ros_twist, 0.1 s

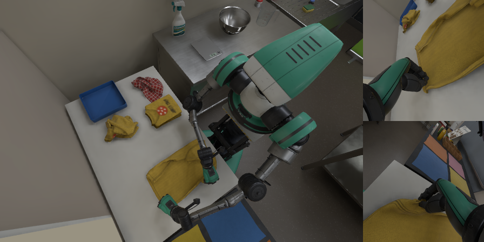R 361 157 860, 0 0 -100, 11 99 -1, 0, tips 14 40 125, 22 52 126, 5 52 126, -13 47 122, -28 49 109. L 641 140 849, 17 2 -99, -13 99 0, 0, tips 14 -45 123, 22 -52 126, 4 -49 124, -13 -51 122, -27 -53 109. Base. Camera 629 162 1916, -28 -34 -90, -83 55 5

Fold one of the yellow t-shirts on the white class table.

right_twist: {linear: {x: 0.001, y: 0.000, z: 0.009}, angular: {x: 0.00, y: 0.00, z: 0.00}}
right_gripper: {position: 0.000}
right_thumb: {thumb_x: 0.000, thumb_y: 0.000, thumb_z: 0.000}
right_index: {index_x: 0.000, index_y: 0.000, index_z: 0.000}
right_middle: {middle_x: 0.000, middle_y: 0.000, middle_z: 0.000}
right_ring: {ring_x: 0.000, ring_y: 0.000, ring_z: 0.000}
right_little: {little_x: 0.000, little_y: 0.000, little_z: 0.000}
left_twist: {linear: {x: -0.003, y: 0.003, z: 0.004}, angular: {x: 0.00, y: 0.00, z: 0.00}}
left_gripper: {position: 0.000}
left_thumb: {thumb_x: 0.000, thumb_y: 0.000, thumb_z: 0.000}
left_index: {index_x: 0.000, index_y: 0.000, index_z: 0.000}
left_middle: {middle_x: -0.006, middle_y: -0.015, middle_z: 0.007}
left_ring: {ring_x: 0.000, ring_y: -0.016, ring_z: -0.001}
left_little: {little_x: 0.000, little_y: 0.000, little_z: 0.000}
cmd_vel: {linear: {x: 0.000, y: 0.000}, angular: {z: 0.00}}
